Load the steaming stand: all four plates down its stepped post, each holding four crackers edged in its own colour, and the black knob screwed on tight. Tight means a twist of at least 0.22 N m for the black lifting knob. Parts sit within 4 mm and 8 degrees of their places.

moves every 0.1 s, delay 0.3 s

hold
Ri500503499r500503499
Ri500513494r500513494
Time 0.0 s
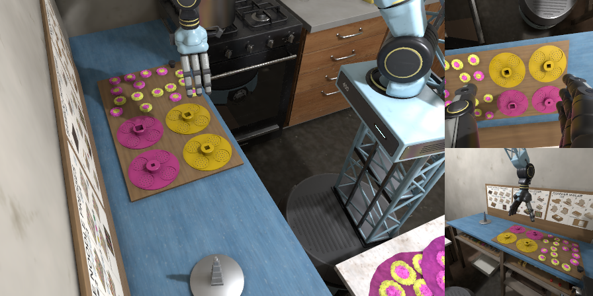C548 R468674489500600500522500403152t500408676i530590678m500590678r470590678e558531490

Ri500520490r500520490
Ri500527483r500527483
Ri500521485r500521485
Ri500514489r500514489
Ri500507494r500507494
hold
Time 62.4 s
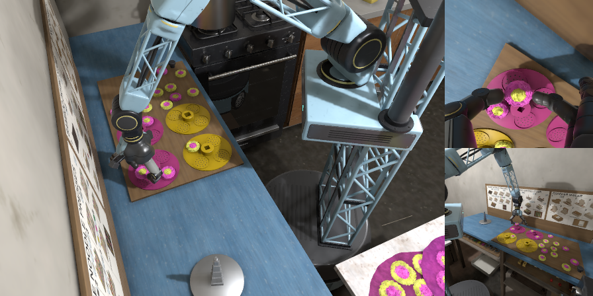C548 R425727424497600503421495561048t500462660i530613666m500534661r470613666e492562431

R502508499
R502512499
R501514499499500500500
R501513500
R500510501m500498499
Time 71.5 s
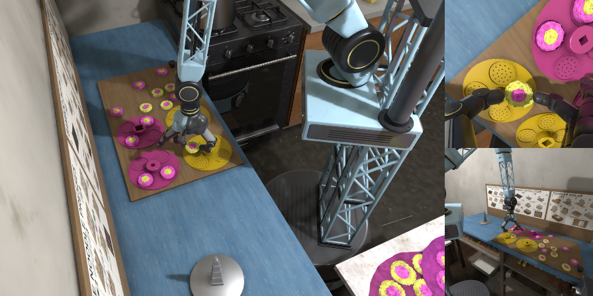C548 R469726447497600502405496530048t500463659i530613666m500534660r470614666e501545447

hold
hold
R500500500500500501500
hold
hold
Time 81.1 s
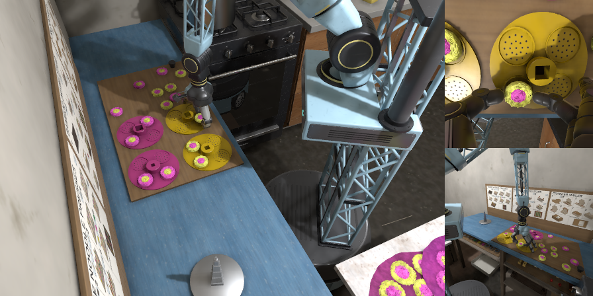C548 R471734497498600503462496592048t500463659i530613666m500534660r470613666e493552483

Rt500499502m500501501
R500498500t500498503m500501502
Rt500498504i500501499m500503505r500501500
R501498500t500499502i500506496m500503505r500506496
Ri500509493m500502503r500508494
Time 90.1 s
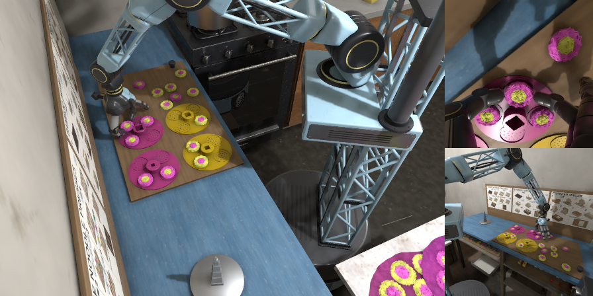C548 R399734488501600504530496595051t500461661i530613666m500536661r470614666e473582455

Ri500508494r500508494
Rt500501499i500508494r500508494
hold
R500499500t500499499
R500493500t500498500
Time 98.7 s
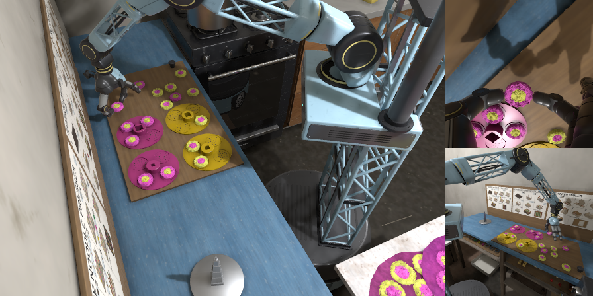C548 R391725505500600502536498593048t500463659i530614666m500534660r470614666e473582466

R542500467500495499500
R541501467501494499500
R538503468501495499500
R533504473501496499500
R527505478500497499500
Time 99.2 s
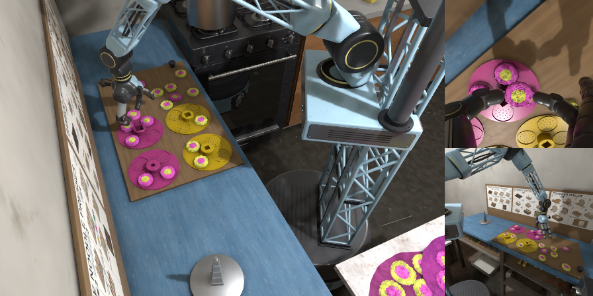C548 R411724489500600503528498596048t500463659i530613666m500534660r470613666e482567456

R519506485
R512505491
R506502496
R502501498
hold
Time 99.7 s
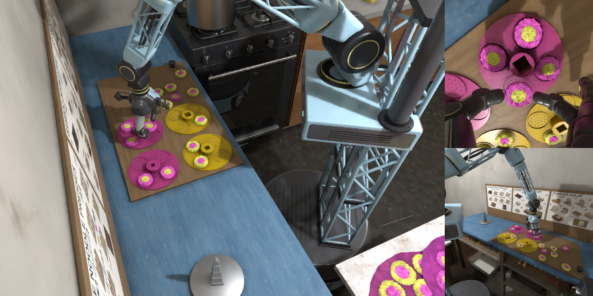C548 R425727478500600504522497597048t500463659i530613666m500534660r470613666e486562451

R500500500
R500500500
R499503500
R498507500
R498512501
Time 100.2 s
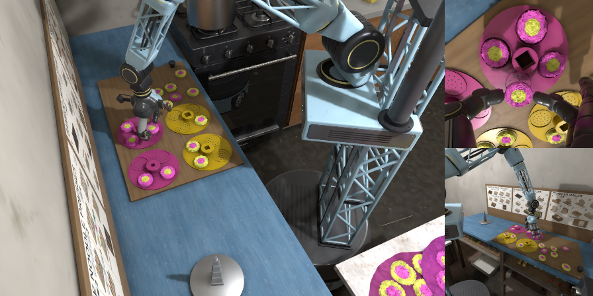C548 R426727477500600503522497597048t500463659i530613666m500534660r470613666e486562451

R499515501501500499500
R500514500
R500510499t500501500
Rm500499500
R500500501t500500501m500500501
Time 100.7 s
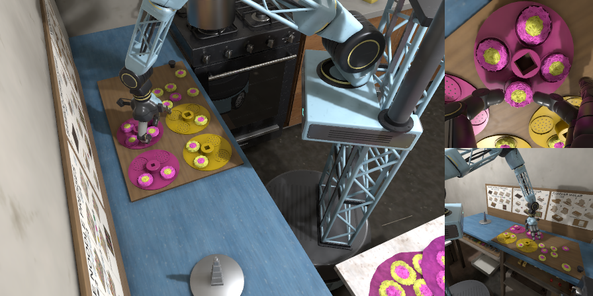C548 R425733477502600504522496597048t500463659i530613666m500534660r470613666e482567450

Rt500499501m500501501
R500498500t500499502m500501502
R500498500t500499503m500501503
R500498500t500499503i500501499m500502504r500501499
Rt500499502i500506496m500502503r500506496
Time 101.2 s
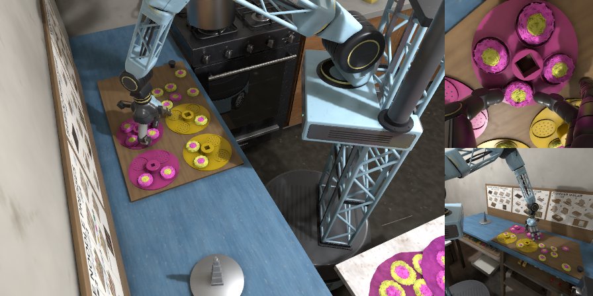C548 R425734477501600504522496597051t500462660i530613666m500536662r470613666e482567450

Ri500509493r500508493
Ri500508494r500508494
Ri500505495r500505496
R500498500t500499500i500503497r500505496
R500492500i500501499r500504496
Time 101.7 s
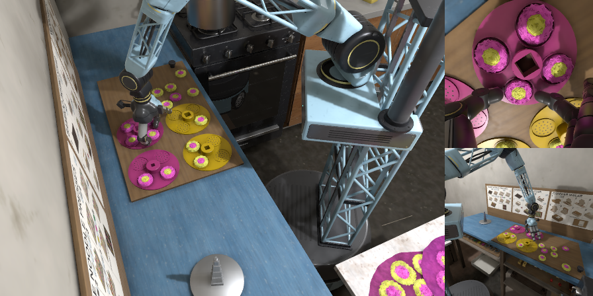C548 R425733477501600504522496597055t500460664i530622659m500538666r470619662e482567450

R500486502i500503497
R500480513500499500500i500503497r500503498
R499479527500498500500i500505496r500505496
R498485542499496500500i500503497r500503497
R497493551499494500500
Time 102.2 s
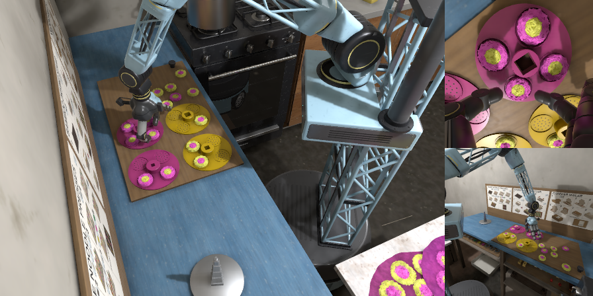C548 R425728479501600504522495598055t500460664i530620661m500538666r470622660e485563451

R497498556499493500500i500505496r500501499
R497500556499493500500i500503497
R498500556499493501500
R497500555499493501500i500505496
R497500556499493501500i500505496r500502498
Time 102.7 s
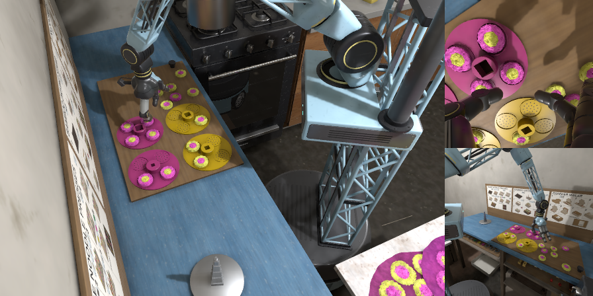C548 R424724504501600503511497599055t500460664i530621660m500538666r470623659e484562469

R497502555499493500500
R498504550500493500500i500503497
R498504543500495501500
R499504530500497501500
R500505520
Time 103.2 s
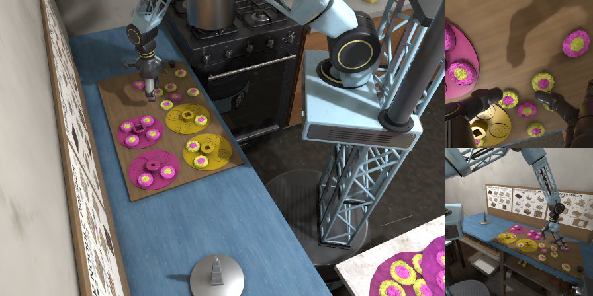C548 R422725533500600502498498600055t500460664i530624658m500538666r470623659e483566491

R499503509
hold
R500499500
hold
R500501500
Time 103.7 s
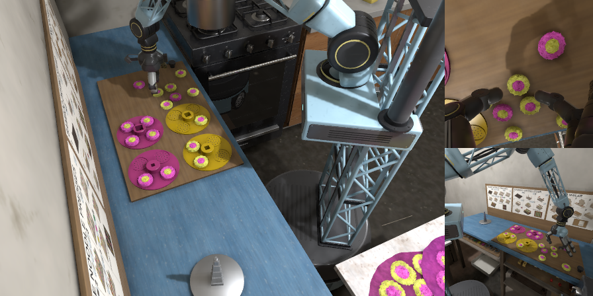C548 R422727542499600501495498600055t500460664i530625657m500538666r470623659e483569498

R500504500
R500509500
R500515500500500499500
R500518500
R500516499
R500511500
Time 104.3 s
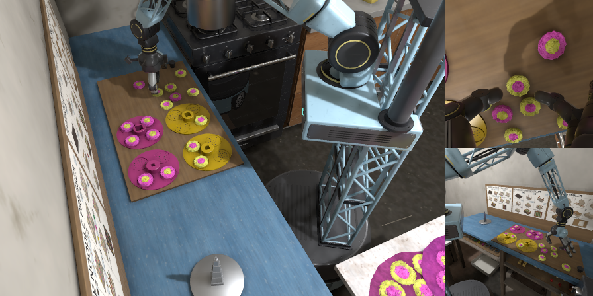C548 R422730542500600502495498600055t500460664i530625657m500538666r470623659e482572498

R501505500
hold
R500502500501500500500
Rt500499501
hold
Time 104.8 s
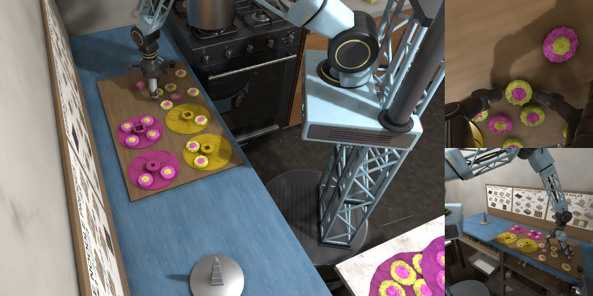C548 R422735542500600501495499600055t500460663i530625657m500538666r470623659e480575499

R501502501t500501498m500498497r500502498
R501504501t500505495m500495494
R500507501
R500507500m500496497
R500506500t500499503m500499500r500502498
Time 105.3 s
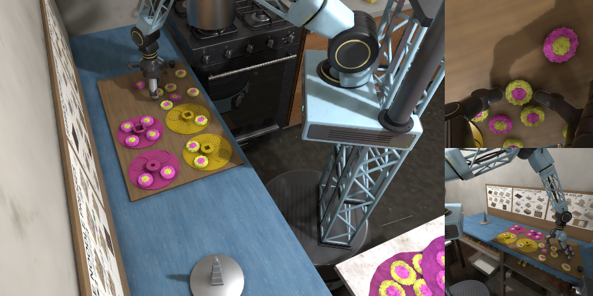C548 R422735542500600502495498600053t500460662i530625657m500537664r470623659e480575499

Rt500498505i500495504r500499500
Ri500493506r500498501
R500503501t500500502i500493506m500497499r500499501
R500502501i500494505m500496498r500501499
R500497501i500495504
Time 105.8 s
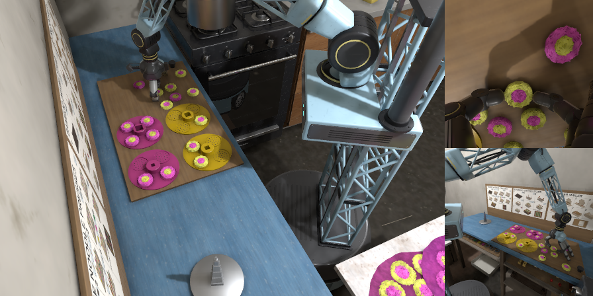C548 R422736542500600502495498600049t500463659i530622659m500535661r470619662e479576499

R501490500t500502500
R503479496m500497500r500498502
R507472490m500498500r500496503
R517475478500499500500t500502499i500499501r500497502
R526483466500498500500
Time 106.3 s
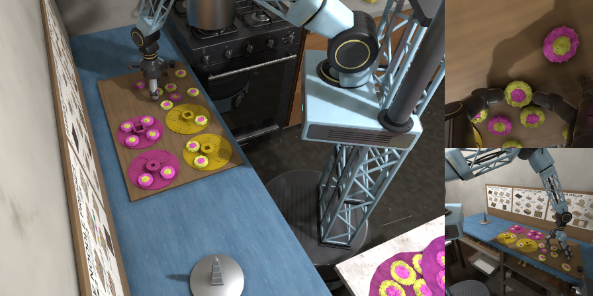C548 R422732542500600502495498600048t500462660i530614666m500533660r470618663e481573497

R532491458500497500500i500499500r500499501
R533496457500496499500i500501499r500498501
R533500457500496499500
R533500457500496499500i500499500r500499500
R534500456500496499500
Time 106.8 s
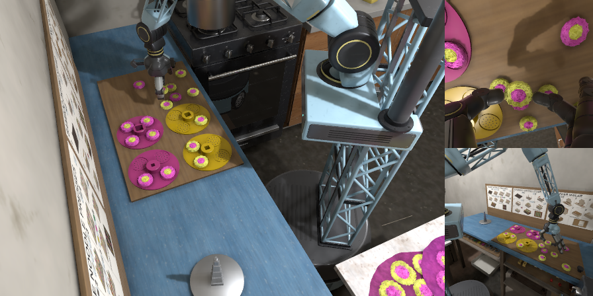C548 R433724527499600502492498600048t500463660i530613667m500534660r470615665e488558488

R534500456500496500500
R533500456500496500500
R534500456500496499500
R533499456500496499500
R534500457500496499500
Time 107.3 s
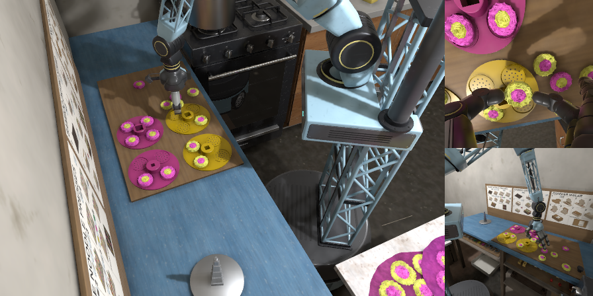C548 R452724502499600503484497599048t500463660i530612666m500534660r470613666e494549477

R534500457500496500500
R534500457500496500500
R533500456500496499500
R533500456500496499500
R533502457500496499500
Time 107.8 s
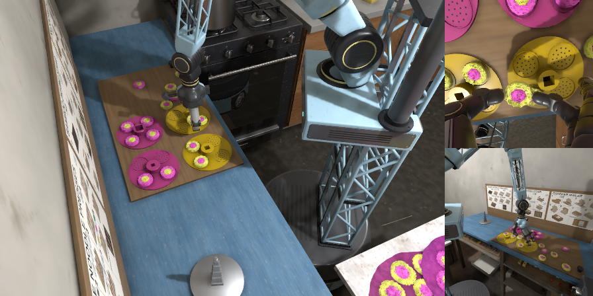C548 R468724481499600504478496597048t500463660i530612666m500534660r470613666e500544465

R532502459500496499500
R528504465500497500500
R522505471
R515506480
R510505487499499499500
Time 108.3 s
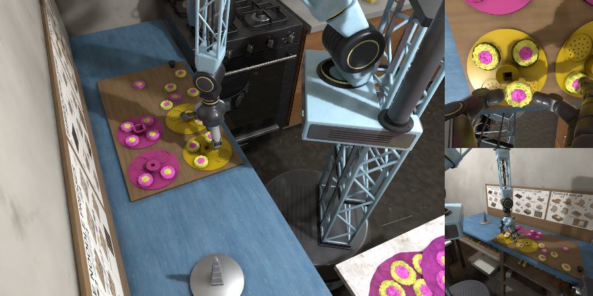C548 R485725459499600504471496596048t500463660i530612666m500534660r470613666e504542450

R505503494
hold
R500500500
hold
hold
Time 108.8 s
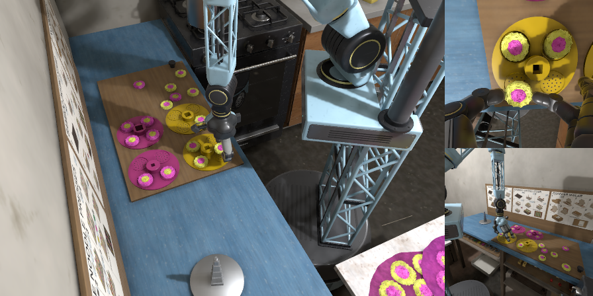C548 R491727451499600504469496595048t500463660i530612666m500534660r470613666e503543447

R500503499
R500507499500500501500
R500512499
R501515499
R500513500
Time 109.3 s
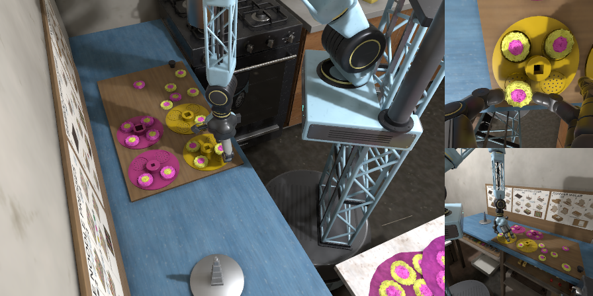C548 R491729451499600504469496595048t500463660i530612666m500534660r470613666e502544447

R500509500i500501500
Rt500501500i500501500m500499500
Rt500500501i500499500m500501500
Rt500499502
R500499500t500498502m500501500
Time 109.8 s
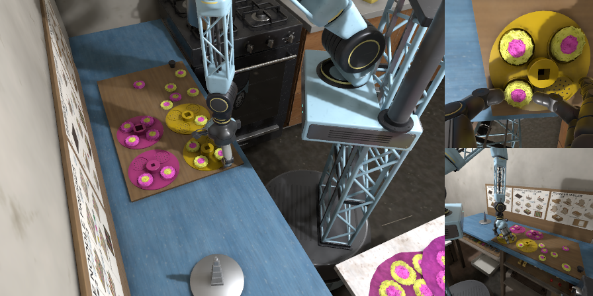C548 R491734451499600504469496595048t500463660i530613666m500534660r470613666e496549448

R500498500t500498503m500501502
R500497500t500498504i500504498m500504506r500503498
Rt500499501i500508495r500507495
Ri500509494m500502503r500509494
Ri500508494r500507494
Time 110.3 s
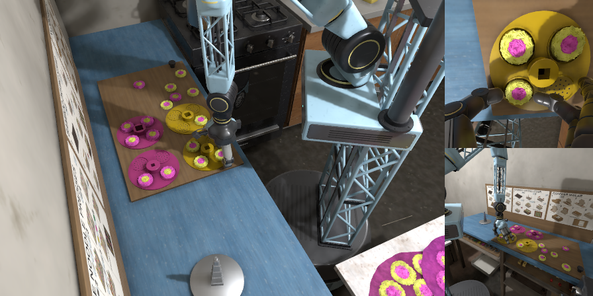C548 R491733451498600504469496595054t500460663i530612666m500537663r470614665e497549448

Rr500505496
R500499500t500499500i500503497
R500493500i500502498
R499486502
R494481511
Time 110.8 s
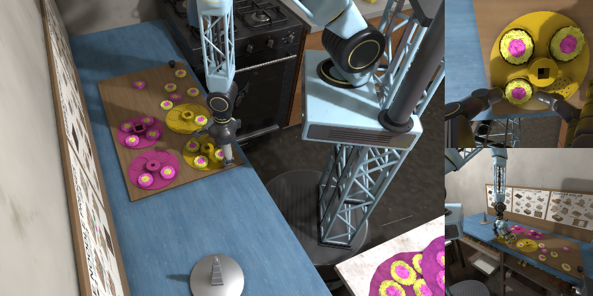C548 R491733451498600504469496595056t500459664i530623658m500539666r470625657e497548448

R487480522500498500500
R479485534500494500500
R475492542500489500500
R473498547500486499500
R472500548500485499500
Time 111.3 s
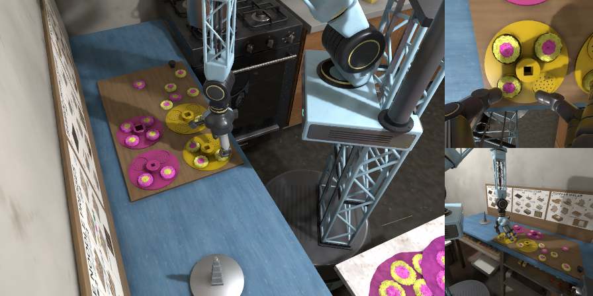C548 R485724461498600503464496593057t500459664i530624657m500539666r470624657e504541453

R472500547500484500500
R472500546500484500500
R472500547500484500500
R472500547500485500500
R473500547500485500500
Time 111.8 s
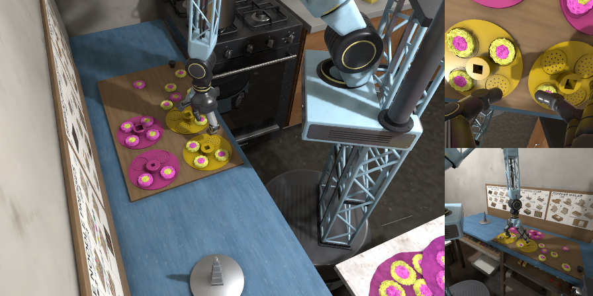C548 R470724486498600502439497579057t500459664i530624657m500539666r470624657e500543473

R472500547500485500500
R472500546500484500500
R472500547500484501500
R472500547500485501500e502513543
R473502546500486500500e501515541
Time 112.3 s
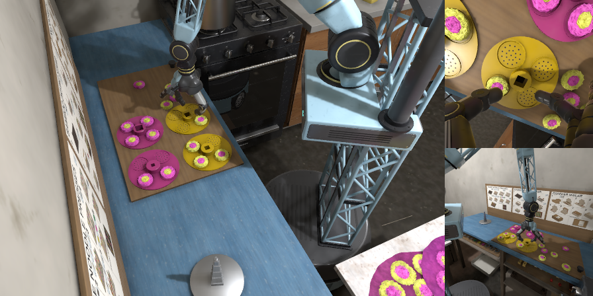C548 R457724508499600502421498561057t500459664i530624657m500539666r470624657e499548493

R475503542500488500500e500516534
R479504535500491500500
R485504526500495501500
R490505517
R495503508
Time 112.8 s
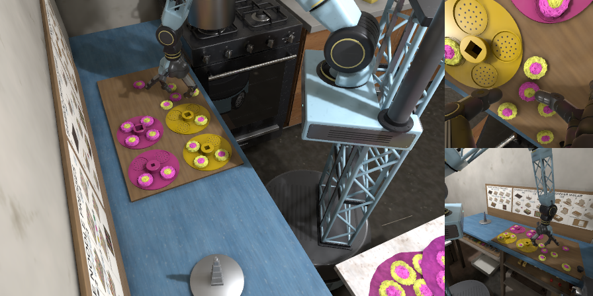C548 R443726532499600501408498539057t500459664i530624657m500539666r470624657e499555512

hold
hold
R501504499
R502509498
R502515498
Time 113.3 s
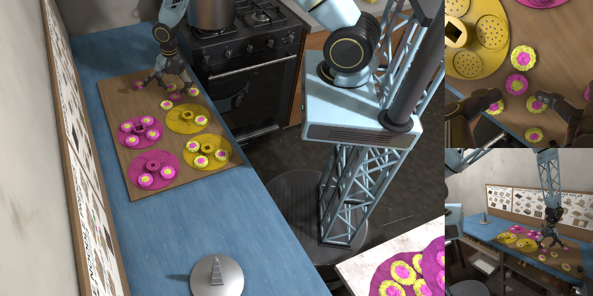C548 R441727535498600501408498539057t500459664i530624657m500539666r470624657e498558516

R501517499
R500515500500499500500
R500511500
R500506501
hold
